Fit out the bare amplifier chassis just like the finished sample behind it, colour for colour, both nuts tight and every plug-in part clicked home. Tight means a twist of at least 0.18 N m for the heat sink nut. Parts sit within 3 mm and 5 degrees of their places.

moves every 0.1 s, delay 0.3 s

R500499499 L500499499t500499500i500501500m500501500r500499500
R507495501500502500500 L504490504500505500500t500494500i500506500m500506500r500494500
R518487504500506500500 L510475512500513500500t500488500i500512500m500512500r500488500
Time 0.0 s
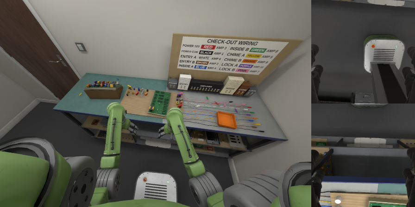C552 R519677317500600500400500509126t518426647i518574647m482574647r482426647e542632246 L443677326500600500600500491126t518574647i518426647m482426647r482574647e446630251

R531480508500511500500 L517468523500524500500t500489500i500512500m500512500r500488500
R543475511500515500500 L524467534500534500500t500491500i500511500m500511500r500489500e503477537
R551474511500518500500e505476506 L528470540500538500500t500494500i500511500m500511500r500489500e506475542
R554477510500519499500e506476507 L529473541500539500500t500495500i500511500m500511500r500489500e508477543
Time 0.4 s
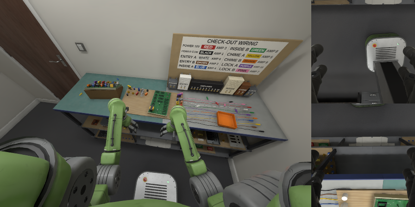C552 R527672320500600500402500518126t518426647i518574647m482574647r482426647e543630247 L447668332500600500596500471110t518563647i518437647m482437647r482563647e447626258

R555480507500519499500e507484509 L529477541500539499500t500495500i500511500m500511500r500489500e510478543
R556481504500519499500e508490511 L530480542501539499500t500493500i500511500m500511500r500489500e512478543
R558483500500519499500e510491511 L526484537501535499500t500492500i500511500m500511500r500489500e512482537
R560486497500519499500e512491510 L520487527501526500500t500491500i500512500m500512500r500488500
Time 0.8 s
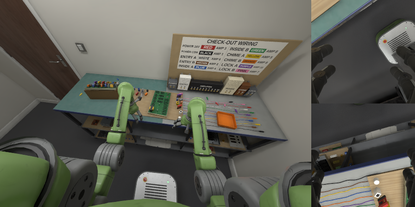C552 R549662324499600500411499545126t518426647i518574647m482574647r482426647e545621250 L459657350500600499563499422090t518556647i518450647m482450647r482550647e450616277

R560488493500519499500e513493510 L512490516502516500500t500491500i500512500m500512500r500488500
R559489489500518499500 L505495505t500491500i500512500m500512500r500488500
R557491485500518499500 Lt500492500i500512500m500512500r500488500
R556492481500518499500 Lt500490500i500505500m500505500r500494500
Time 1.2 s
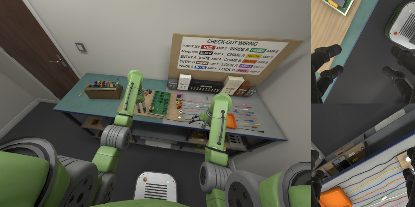C552 R575656322499600500427499569126t518426647i518574647m482574647r482426647e550617253 L469652362499600499527500404066t518545647i518463647m482463647r482537647e454609289

R555494478500518498500 Lt500488500i500505500m500505500r500495500
R555495475500518498500 Lt500488500
R553496472500518499500 Lt500497499i500509498m500509498r500492498
R549497469500517499500 Lt500489497i500520494m500520494r500481494
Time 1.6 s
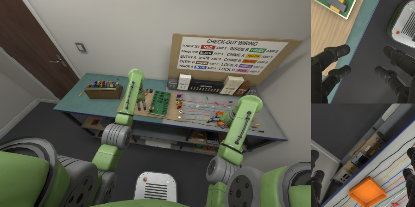C552 R600653315499600500448499586126t518426647i518574647m482574647r482426647e558614256 L469651363500600500526500403044t518533647i518473647m482473647r482527647e454610290

R547497465500516499500e519501498 Lt500496499i500505499m500505499r500495499
R546498461499516499500e520500497 Lt500498501i500494502m500494502r500506502
R538498465499514499500 Lr500511503
R527499473500511499500
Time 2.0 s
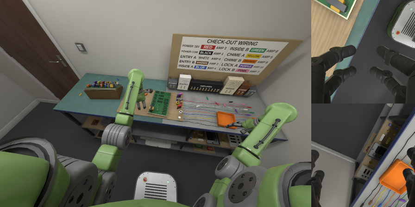C552 R623651301499600500472499596126t518426647i518574647m482574647r482426647e566612255 L469651363500600500526500404019t518522645i518487644m482487644r482514644e454610290

R515499483500506498500 Li500497500m500497500
hold
R499499499
hold
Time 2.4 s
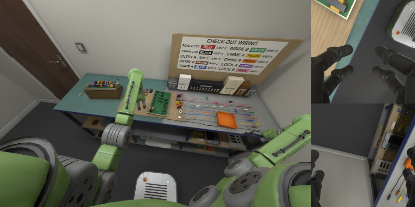C552 R635651290499600500489499599126t518426647i518574647m482574647r482426647e571612254 L469651363500600500526501404032t518524647i518476647m482476647r482524647e454610290

R499499499500500500500
R499499499
hold
L499499498
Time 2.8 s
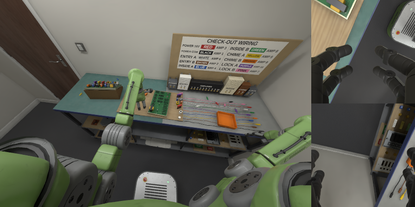C552 R636651290500600500489500599126t518426647i518574647m482574647r482426647e572612253 L469651363500600500526500404033t518524647i518476647m482476647r482524647e454610290

L498499498
hold
hold
hold
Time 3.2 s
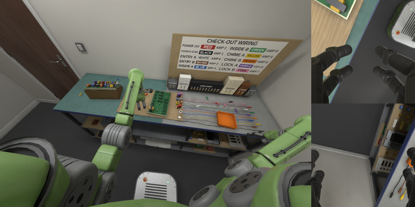C552 R636651290500600500489500599126t518426647i518574647m482574647r482426647e572612254 L469651363500600500526501404033t518524647i518476647m482476647r482524647e454610290

B500501499
B503506494
B508515484
B513525474
B517534464
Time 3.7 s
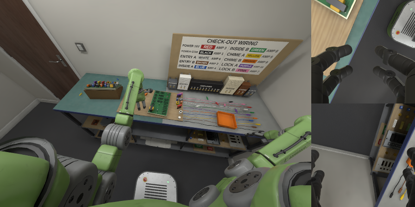C552 R636651290500600500489500599126t518426647i518574647m482574647r482426647e571612254 L468651363500600500526501404033t518524647i518476647m482476647r482524647e453610290

B522542456
B526548449
B529552444
B531556440
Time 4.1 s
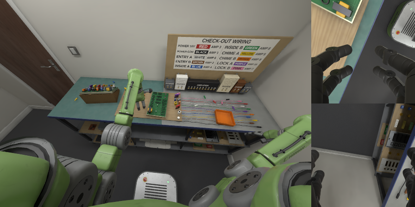C552 R634651290500600500489500599126t518426647i518574647m482574647r482426647e567612255 L467651363500600501526501404033t518524647i518476647m482476647r482524647e451610293

B532557438
B531556438
B530554441
B528551446
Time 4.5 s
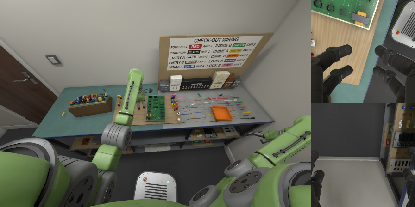C552 R636651290500600500489500599126t518426647i518574647m482574647r482426647e570612254 L469651363500600500526501404033t518524647i518476647m482476647r482524647e453610293

B524545452
B520538459
B516530467
L503498497500500500500 B511521477
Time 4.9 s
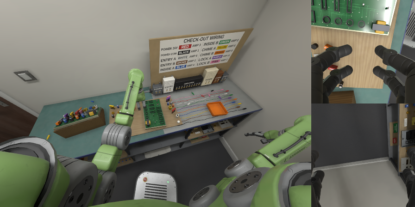C552 R636651290500600500489500599126t518426647i518574647m482574647r482426647e571612253 L469651363500600500526500404033t518524647i518476647m482476647r482524647e454609291

B505511488
hold
hold
hold
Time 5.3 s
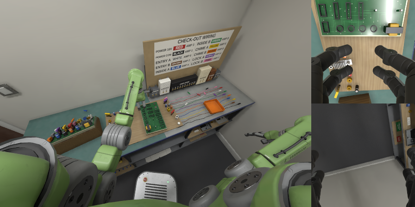C552 R636651289500600500489500599126t518426647i518574647m482574647r482426647e573612252 L469651362500600500526500404033t518524647i518476647m482476647r482524647e456609289

hold
hold
hold
hold
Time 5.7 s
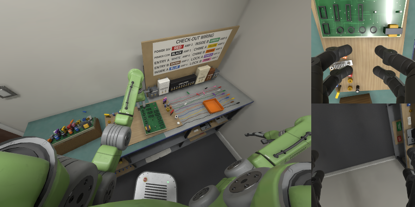C552 R635651290500600500489500599126t518426647i518574647m482574647r482426647e571612254 L468650363500600500526500404033t518524647i518476647m482476647r482524647e453609290

hold
hold
R500500498 L500499498
R499503499e500504501 L499503499e500504501
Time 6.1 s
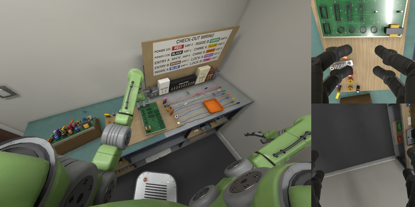C552 R636651290500600500489500599126t518426647i518574647m482574647r482426647e572612253 L469651363500600500526500404033t518524647i518476647m482476647r482524647e454609289

R498510500e500511501 L498511500e500511501
R498517500e500518501 L498519500e500518501
R499523500e500523500 L499524499e500523500
R499525499e500525500 L499526499e500525500
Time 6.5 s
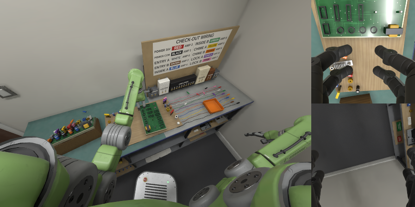C552 R636651290500600500489500599126t518426647i518574647m482574647r482426647e571613254 L468651363500600500526500403033t518524647i518476647m482476647r482524647e454611290

R499523498e500524500 L499523499e500524500
R499521498e500522500 L499521498e500522501
R499520498e501521501 L499520498e500521501
R499520499e501521501 L499520499e500521501
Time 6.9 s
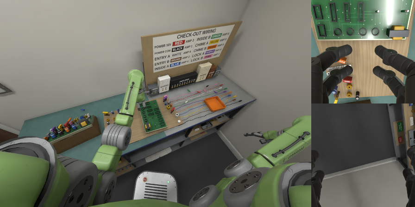C552 R636652290500600500489500599126t518426647i518574647m482574647r482426647e572614253 L468653363500600500526500404033t518524647i518476647m482476647r482524647e454612289

R499520499e501521501 L499520500e500521501
R499518499e501520501 L499518499e500519501
R499512499e501514501 L499512499e501515502
hold
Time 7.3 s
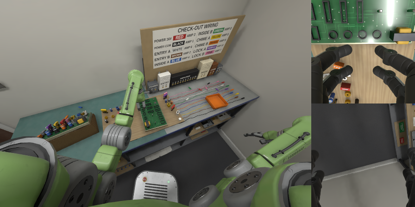C552 R636652290500600500489500599126t518426647i518574647m482574647r482426647e572614254 L468652363500600500526500404033t518524647i518476647m482476647r482524647e454611290

L499500499
hold
Re501501501 Le501501501
hold
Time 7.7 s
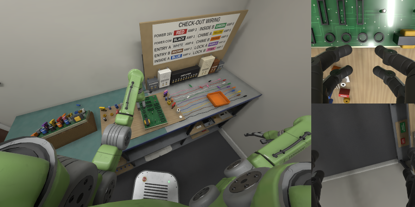C552 R636652290500600500489500599126t518426647i518574647m482574647r482426647e571612253 L468651363500600500526500404033t518524647i518476647m482476647r482524647e454610290

L496500499t500497500i500503500m500503500r500497500
L486499500500501500500t500495499i500505499m500505499r500495499
L473499501500503501500t500489496i500515495m500515495r500485495
L459500503500505501500t500497499i500503499m500503499r500496499
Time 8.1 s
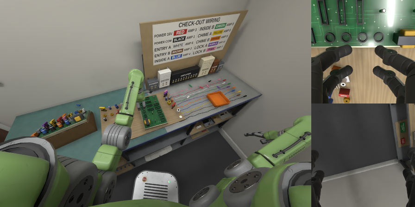C552 R636652290500600500489500599126t518426647i518574647m482574647r482426647e572613254 L468651363500600500526500404033t518524647i518476647m482476647r482524647e454610290

L449501504499506501500t500503501i500497501m500497501r500503501
L444502505499506502500i500493503m500493503r500507503
L444503505500506502500
L445503504500507502500
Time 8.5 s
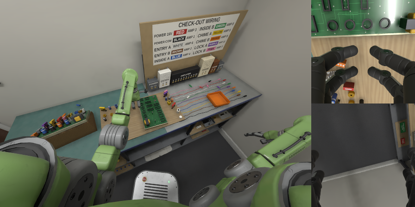C552 R636652290500600500489500599126t518426647i518574647m482574647r482426647e571613254 L454651364499600500521500402016t518517645i518484644m482484644r482515644e448610291

L445505504500507502500
Re500501500 L444507504501506502500e480500507
L445508504501506502500
L445509504501507503500
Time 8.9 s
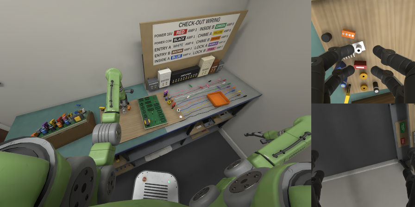C552 R636652290500600500489500599126t518426647i518574647m482574647r482426647e572613254 L430653367497600499511499401027t518522647i518479647m482479647r482521647e439612294

L445511505501507503500
L445512505501506503500
L448513505501506502500
L458514503501505502500
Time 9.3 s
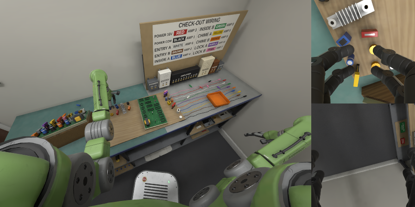C552 R636652290500600500489500599126t518426647i518574647m482574647r482426647e572613254 L406657369494600499501500400027t518522647i518479647m482479647r482521647e430613298

L471513502501503502500
L486507500
hold
L501499499
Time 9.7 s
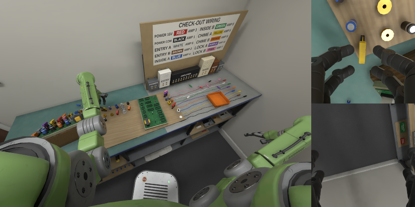C552 R636652290500600500489500599126t518426647i518574647m482574647r482426647e572613253 L386664371493600500493499400027t518522647i518479647m482479647r482521647e421613302

hold
hold
hold
L500500500
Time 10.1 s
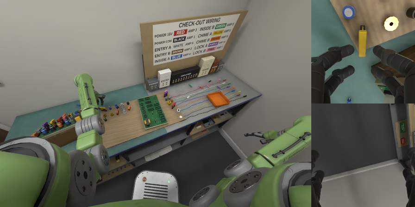C552 R636652290500600500489500599126t518426647i518574647m482574647r482426647e572613254 L383665371492600501492500400027t518522647i518479647m482479647r482521647e421613302

L501500500
hold
hold
L500500499t500499500i500501500m500501500r500499500e500504501
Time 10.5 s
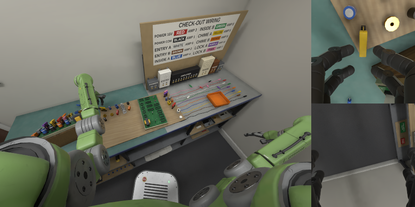C552 R636652290500600500489500599126t518426647i518574647m482574647r482426647e572613253 L384665372492600501492500400027t518522647i518479647m482479647r482521647e421613302

L500505499t500494500i500506500m500506500r500494500
L501509499500501500500t500491500i500508500m500508500r500492500
L501508499t500493498i500511497m500511497r500489497
L500506499t500499500i500502500m500502500r500498500
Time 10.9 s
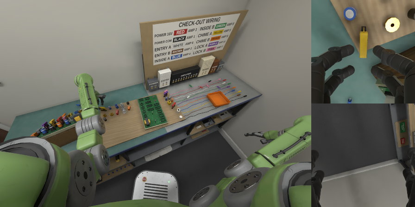C552 R636651290500600500489500599126t518426647i518574647m482574647r482426647e572612254 L384665372492600501492500400024t518520647i518480647m482480647r482520647e421613302

Lt500498500i500502500m500502500r500498500
Lt500489496i500513495m500513495r500487495
Lt500480490i500528485m500527485r500473485
Lt500476486i500535478m500532479r500468479
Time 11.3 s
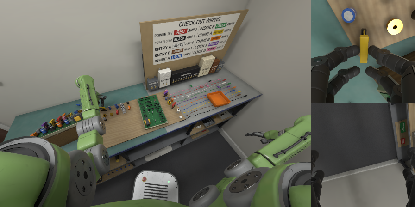C552 R636651290500600500489500599126t518426647i518574647m482574647r482426647e572612254 L384668372492600501491500400012t518514646i518487646m482487646r482513646e421615302

Lt500478488i500532481m500525484r500475484
L500498499m500524486
L500488499m500525485r500475485
L501478499
L503474499500502500500
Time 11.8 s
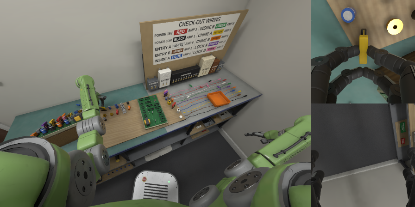C552 R636651290500600500489500599126t518426647i518574647m482574647r482426647e572612254 L384668372492600501491500400005t518511645i518489645m482495642r482505642e421615301

L508477500500506500500
L523483504500519500500t500479489i500531482m500524486r500476486
L538490507500532500500
L548497508499538500500i500530482m500523486r500477486
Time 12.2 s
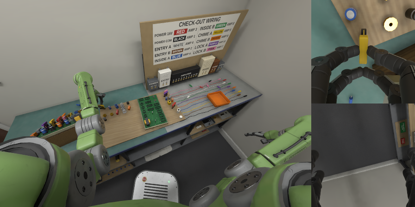C552 R636651290500600500489500599126t518426647i518574647m482574647r482426647e572612254 L385659372491600501489500401005t518511645i518489645m482495643r482505643e422611302

L552500508499541500500t500480490i500530483
L553501508500542500500
L554502507500542499500i500529484m500522487r500478487
L554503506500542499500
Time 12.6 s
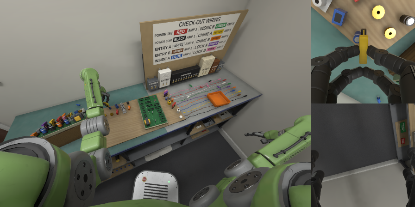C552 R636651290500600500489500599126t518426647i518574647m482574647r482426647e572612254 L402656375492600505444499417005t518511645i518489645m482495643r482505643e431614301

L554501505500542499500t500481490i500528484
L555501504499542499500t500482491m500521488r500479488
L555501504500542500500i500528485
L555501502500542500500i500527485
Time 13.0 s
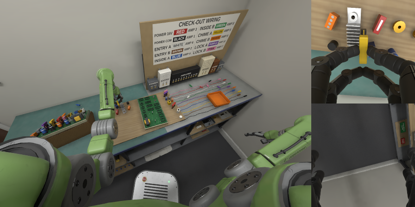C552 R636651290500600500489500599126t518426647i518574647m482574647r482426647e572612254 L426657379497600509405499468006t518511645i518489645m482495643r482505643e440617300

L555500501500542499500m500520488r500480488
L554500501500542499500
L553499500500542499500
L553498499500542499500
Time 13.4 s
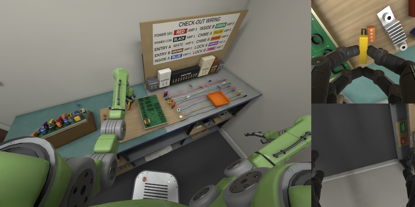C552 R636651290500600500489500599126t518426647i518574647m482574647r482426647e572612253 L451657380502600508405499532006t518511645i518489645m482495643r482505643e449618301

L551498498500541499500
L541502498500534500500
L528506498500524499500
L513505498500512499500
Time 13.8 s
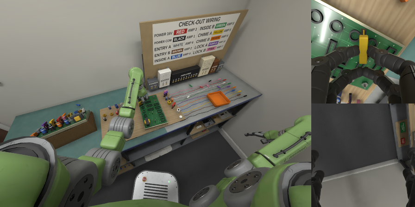C552 R636651290500600500489500599126t518426647i518574647m482574647r482426647e572612253 L475657380507600505444500583006t518511645i518489645m482495643r482505643e458616305

Le501508501
hold
hold
L499499499t500479489i500531482m500524485r500476485
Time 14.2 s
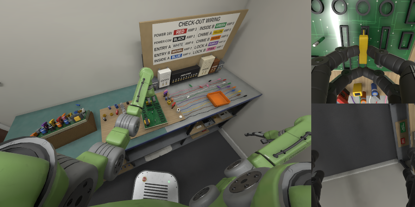C552 R635651289500600500489500599126t518426647i518574647m482574647r482426647e571612253 L486659380508600502471501596006t518511645i518489645m482495643r482505643e461616306

L499499500501500500500t500472484i500539473m500532477r500468477
L499500501501500499500t500472482i500540471m500533475r500467475
L499501500t500471482i500541471m500534475r500466475
L498503499
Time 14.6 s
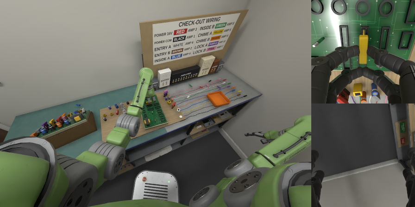C552 R636651290500600500489500599126t518426647i518574647m482574647r482426647e572612253 L486659380508600502470500596005t518511645i518489645m482495643r482505643e462617306

L498505499t500472483
L499507499
L499509499
L499511499
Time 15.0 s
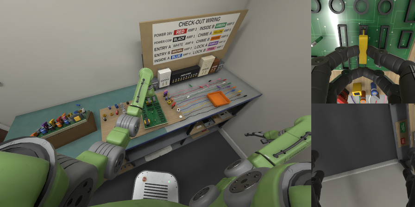C552 R636651290500600500489500599126t518426647i518574647m482574647r482426647e572612253 L486660380509600503470500596005t518510645i518489645m482495643r482505643e461618306

L499513499
L499514499
L499511499
L499512498
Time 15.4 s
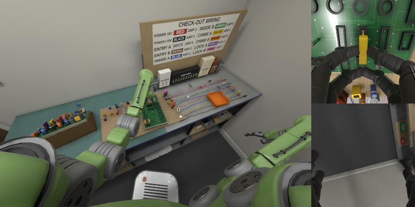C552 R636651290500600500489500599126t518426647i518574647m482574647r482426647e572612254 L486662381509600504470499596005t518510645i518489645m482495643r482505643e461618307

hold
hold
L499500499t500485493i500523489m500519490r500481490
L499500498t500499500i500501500m500501500r500499500
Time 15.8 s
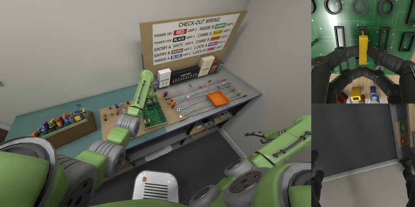C552 R636651290500600500489500599126t518426647i518574647m482574647r482426647e572613255 L486663382508600504470499596005t518510645i518489644m482495643r482505643e461618308

L499500498t500501500i500499500m500499500r500501500
L499499497t500502500
Lt500502499i500499499m500499499r500501499
L499497498t500502500i500498500m500498500r500502500
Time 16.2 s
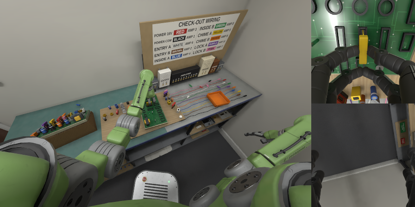C552 R636651290500600500489500599126t518426647i518574647m482574647r482426647e572612254 L486663381508600503470500596007t518511645i518488645m482494644r482506644e461618306

L501487498t500509500i500490500m500489501r500512501
L507478497500502499500t500516501i500485502m500482503r500518503
L523482493501508498500t500513501m500483503r500517503
L538491489501513497500t500507501m500488502r500512502
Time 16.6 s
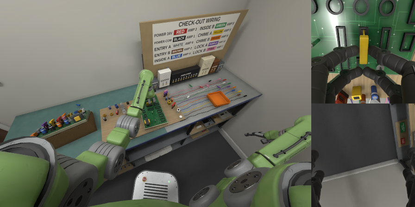C552 R636651290500600500489500599126t518426647i518574647m482574647r482426647e572612254 L486662380509600503470500596013t518515645i518486645m482492643r482508644e461617306

L547500487501515495500
L551506486500517495500m500497500
L552507486500517495500
L551504486500517494500
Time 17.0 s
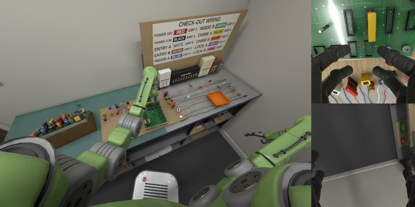C552 R636651290500600500489500599126t518426647i518574647m482574647r482426647e572612253 L499656377513599503484499599040t518529646i518472647m482474646r482526647e467616305

L550503486500516494500
L550504487500516494500
L547507487500516494500
L542510488500514495500
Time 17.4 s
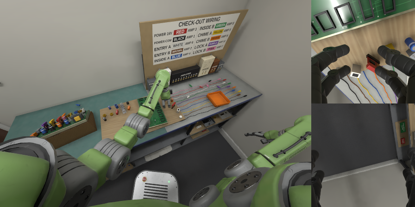C552 R635651290500600500489500599126t518426647i518574647m482574647r482426647e571612253 L522659371520598498510500600041t518529647i518472647m482472646r482528647e476614305

L527513493500509497500
L512513497500504498500
L502508498
L499502499
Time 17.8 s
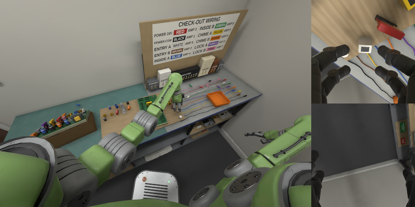C552 R635651290500600500489500599126t518426647i518574647m482574647r482426647e571612253 L542663366525596492532500595041t518529647i518472647m482472646r482528647e484609306

hold
hold
hold
hold
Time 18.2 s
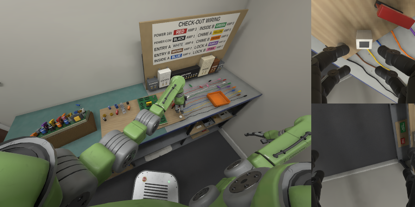C552 R635651290500600500489500599126t518426647i518574647m482574647r482426647e571612253 L544666365526596491533500594041t518529647i518472647m482472646r482528647e485609306

L498499499
L497498498
L498498498
hold
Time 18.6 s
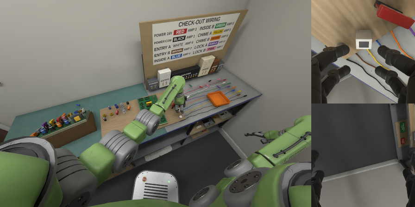C552 R635651290500600500489500599126t518426647i518574647m482574647r482426647e571612253 L544666366526596491533500594041t518529647i518472647m482472646r482528647e484610306

hold
L500506500500499500500t500497500i500503500m500503500r500497500
L500512500500498500500t500492500i500508500m500508500r500492500
L500511500t500488500i500512500m500512500r500488500
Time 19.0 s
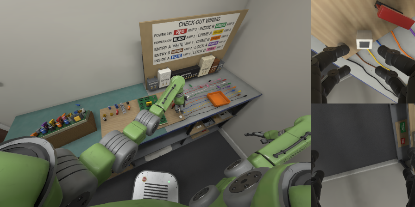C552 R635651290500600500489500599126t518426647i518574647m482574647r482426647e571612253 L544666365526596491533500594041t518529647i518472647m482472646r482528647e484610306

L499508499t500488500i500512500m500512500r500488500
Lt500492500
Lt500492496i500514494m500512495r500488495
Lt500482490i500529485m500523487r500477487
